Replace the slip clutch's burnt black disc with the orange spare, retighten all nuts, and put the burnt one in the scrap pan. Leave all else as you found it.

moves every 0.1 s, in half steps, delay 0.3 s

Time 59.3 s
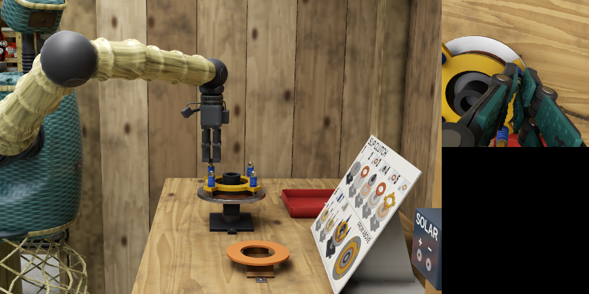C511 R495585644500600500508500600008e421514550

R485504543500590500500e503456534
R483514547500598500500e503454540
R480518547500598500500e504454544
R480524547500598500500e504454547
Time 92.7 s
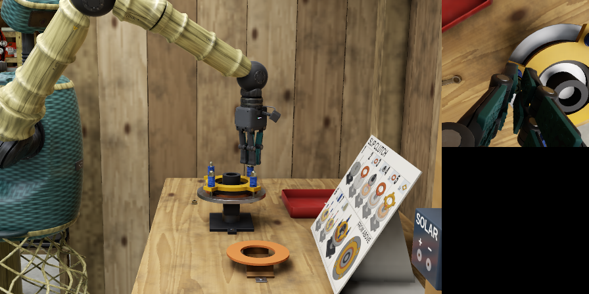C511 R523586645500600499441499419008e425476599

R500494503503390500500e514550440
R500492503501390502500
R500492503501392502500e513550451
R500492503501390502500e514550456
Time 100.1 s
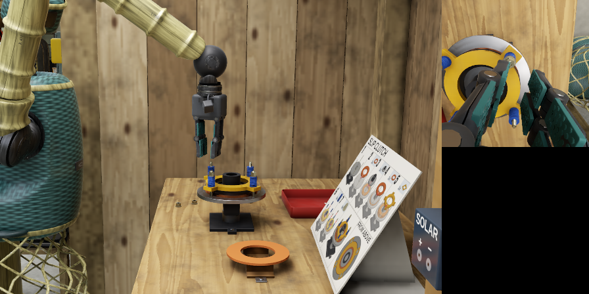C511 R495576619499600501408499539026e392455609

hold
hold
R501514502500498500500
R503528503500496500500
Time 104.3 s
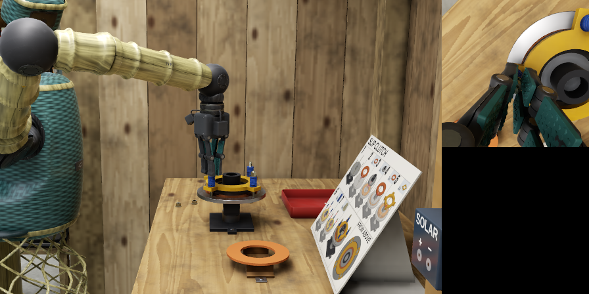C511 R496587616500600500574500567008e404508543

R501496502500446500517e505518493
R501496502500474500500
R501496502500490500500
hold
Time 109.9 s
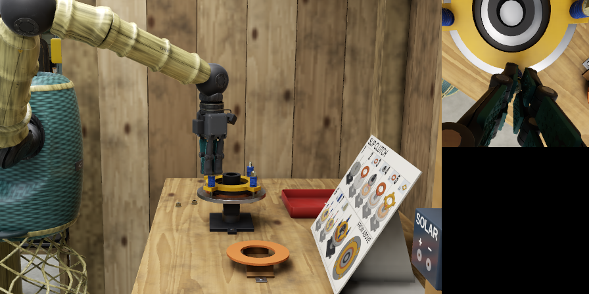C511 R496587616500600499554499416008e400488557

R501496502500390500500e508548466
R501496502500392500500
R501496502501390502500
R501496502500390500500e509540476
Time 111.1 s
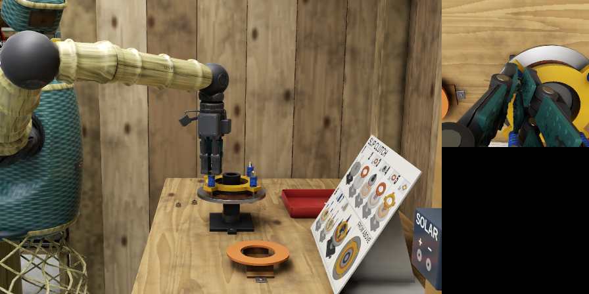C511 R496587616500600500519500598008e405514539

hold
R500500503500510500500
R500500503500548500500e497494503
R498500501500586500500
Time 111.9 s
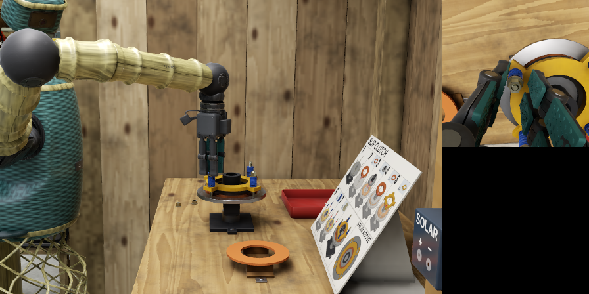C511 R496587616500600500549500587025e405513540

R500498500500608500500
R500500500500610500500e491462524
R500498500499610498500
R498498501500610500500e492458531
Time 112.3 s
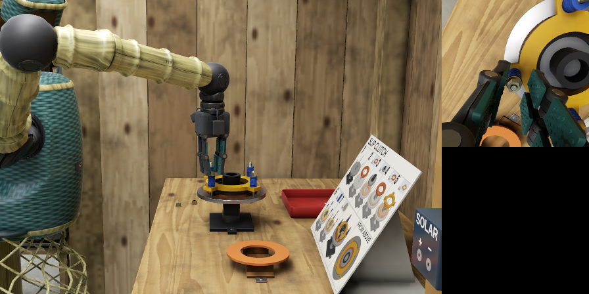C511 R496587617500600501597500526025e403506544

R500498503500612500500
R500500503500612500500e493454538
R498498501498612501500
R500498500498612501500e493450546
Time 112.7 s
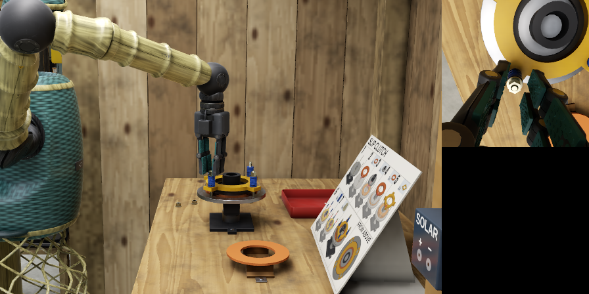C511 R496586617500600501585500447025e401497549

R500498500499614498500
R498500501499616498500e491444559
R498498501500616500500
R501500502500618500500e497442575
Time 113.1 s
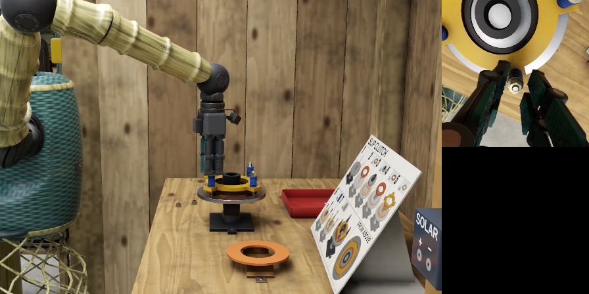C511 R496586617500600500516500401025e400486559

R501500502500616500500
R498498501500616500500e497446588
R498498501500616500500e498450592
R500498500498616501500e501454598
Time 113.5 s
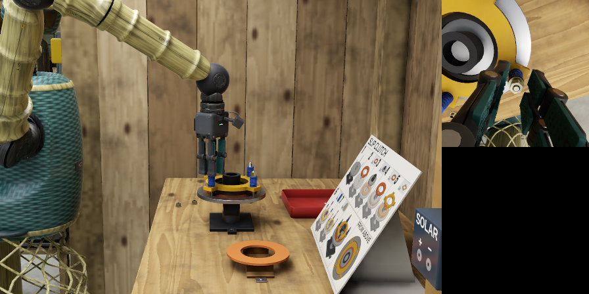C511 R496587617500600500434500425025e398474573

R500500500498616501500
R500500503497616500500e506462607
R500500503499602498500
R500500500500558500500
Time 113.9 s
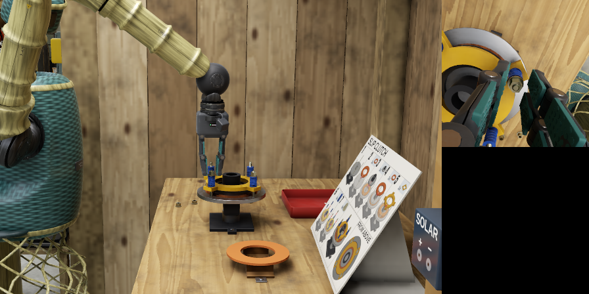C511 R496586616499600500400499502025e398463593

R499500498500518500500
hold
hold
hold
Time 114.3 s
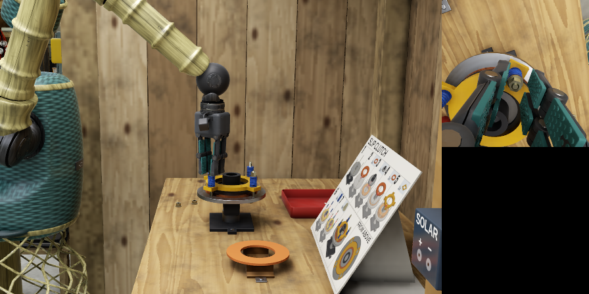C511 R496586617500600500418500557025e400457611

R501498502500500500475
hold
hold
hold
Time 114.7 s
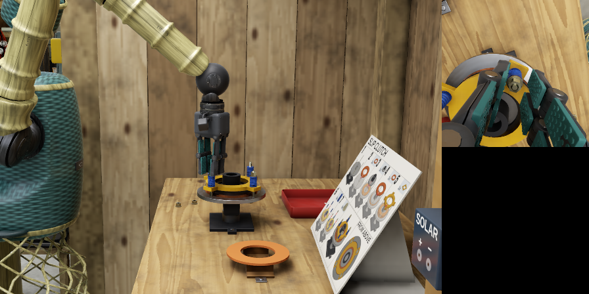C511 R496586617500600500418500557025e399457612

R500500503500498500500
R500500503500466500500
R500500503500420500500e494520423
R500500503500392500500
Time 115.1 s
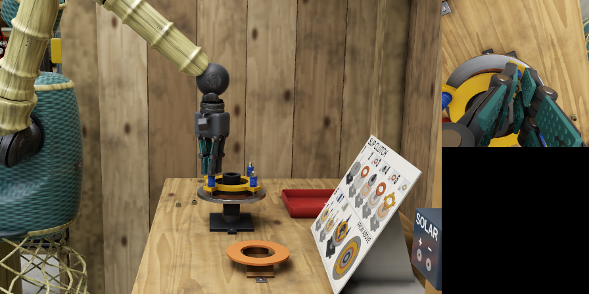C511 R496586616500600500418500557008e399457612

R500500503503384500500e494542388
R500498503501384502500
R500498503501384502500e498554392
R501498502503384500500
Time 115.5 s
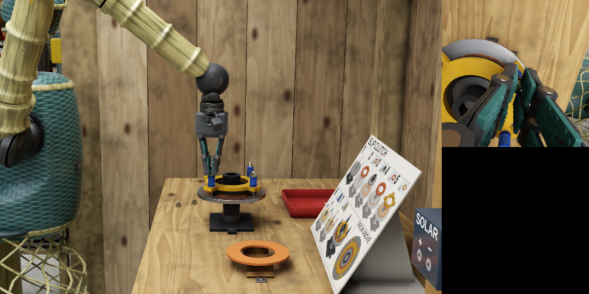C511 R496586616500600499400500501008e398460600

R501498502504386502500e503560404
R501498502501384502500e506562412
R503498503501384502500
R501498502503384500500e507562430
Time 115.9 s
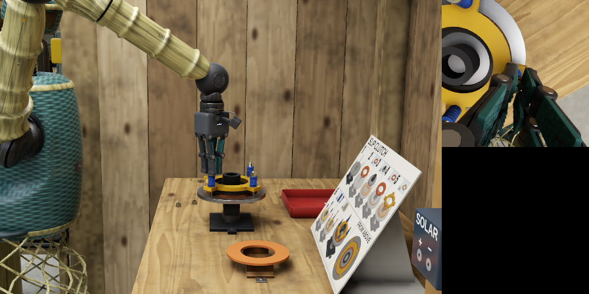C511 R496586616500600499434500425008e398471578

R501498502503384500500e507562432
R501498502501384502500e508562440
R501498502501384502500
R501498502501388502500e509554455
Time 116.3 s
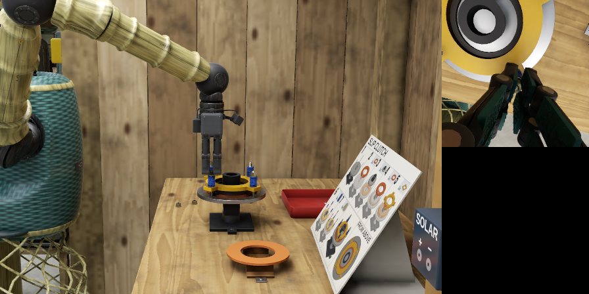C511 R496587616500600499513499401008e399483562

R501498502501390502500
R501498502501390502500e509548465
R501498502500390500500
R501496502500390500500e509544471
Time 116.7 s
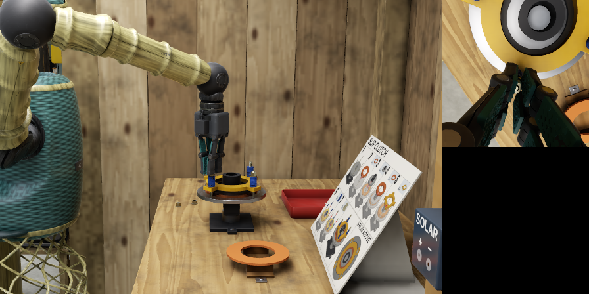C511 R496587616500600500583500444008e401495551

R501496502501392502500
R501496502501392502500
R501496502500392500500e506536479
R501496502502390499500
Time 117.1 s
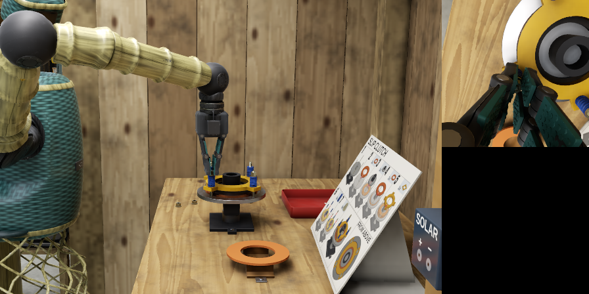C511 R496587616500600500597500523008e403504545

R501496502501392502500
R501496502500402500500e508528488
R501496502500432500500
R501496502500462500517
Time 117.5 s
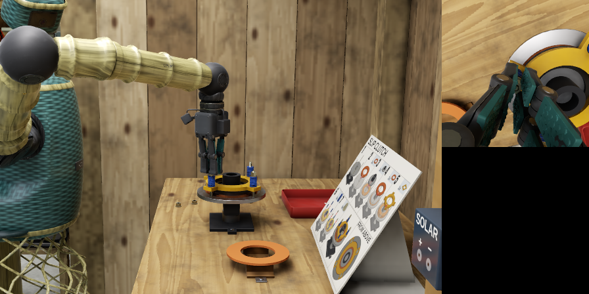C511 R496587616500600500550500586008e404512540

R501496502500484500500
hold
hold
R498502501500510500500
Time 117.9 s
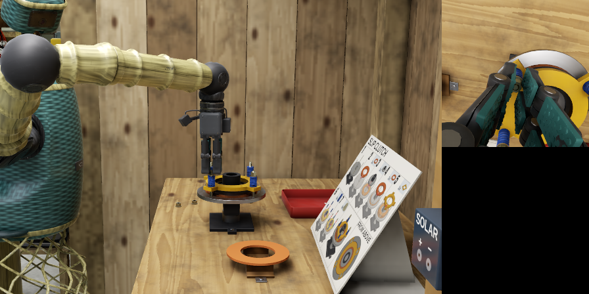C511 R496586616500600500508500600020e405516539

R500500503500548500500e498492504
R500500503500586500500
R500500500500604500500
R500498500500606500500e492468515
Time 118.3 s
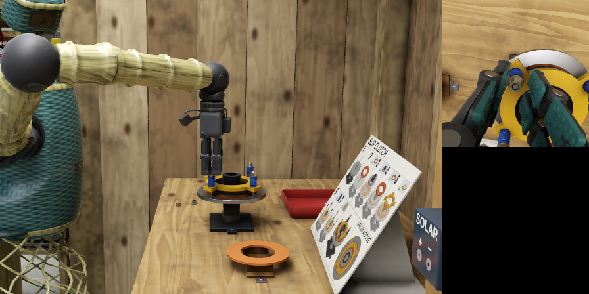C511 R496586616500600500515500599025e405516539

R498498501500606500500
R501500502499606498500e493468517
R500498503499606498500
R500498503500606500500
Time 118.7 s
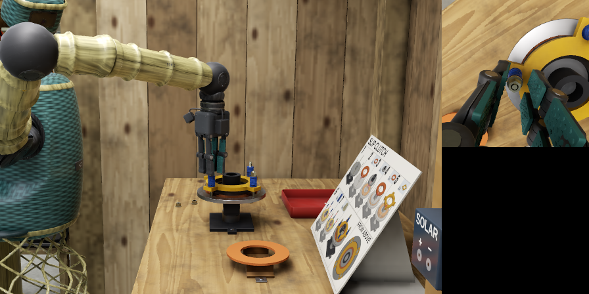C511 R496586616500600500579500561025e404510541

R498498501500608500500e491462524
R498498501500608500500
R500500500500610500500e492458531
R500498500500612500500
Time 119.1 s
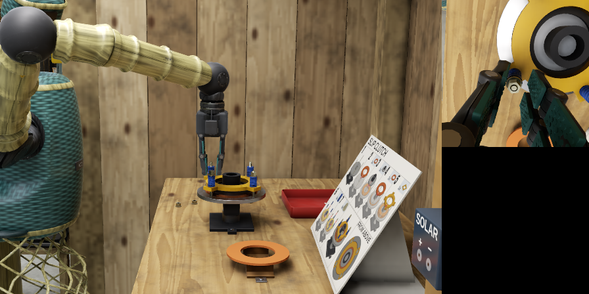C511 R496586617500600500599500486025e402502546

R501498502500612500500e490452540
R500498503500612500500
R498500501500614500500e492446552
R498498501498616501500e494444556
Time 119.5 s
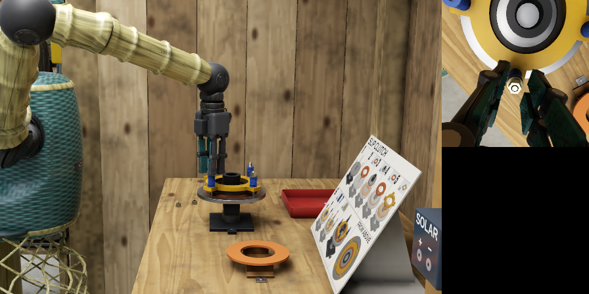C511 R496586616500600500557500418025e400493552

R498500501498618501500
R500500500499618498500e494442572
R500498500499616498500
R498498501500616500500e497446585
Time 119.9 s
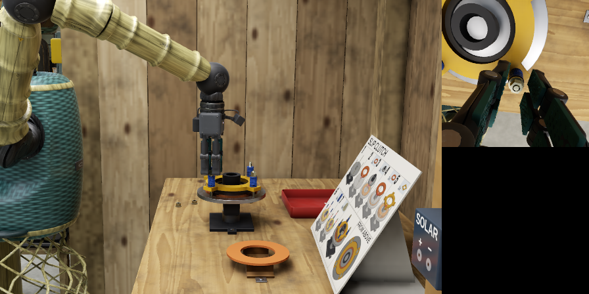C511 R496586617500600500475500403025e399482563

R500498503500616500500
R501500502500618500500e501452598
R500500500498616501500e504458598
R500500500498616501500
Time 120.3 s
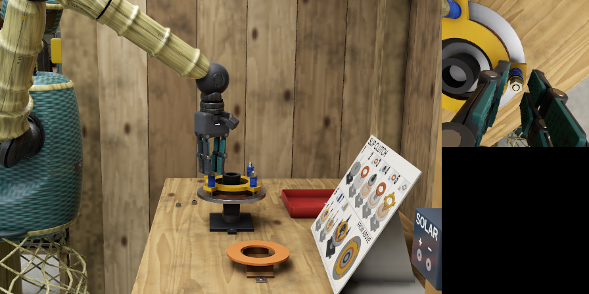C511 R496586617500600500410500457025e398469580

R498498501500604500500e506468598
R498498501499562498500
R499500498499522498500
hold
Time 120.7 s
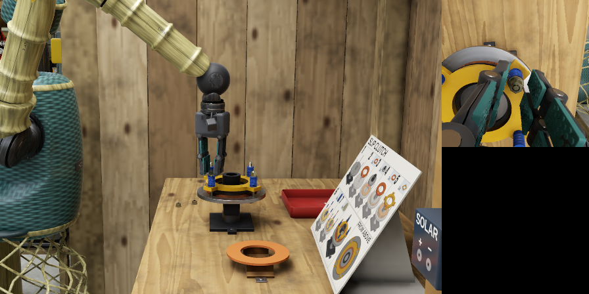C511 R496586616499600500409499541025e399460602

hold
R500498503
hold
hold
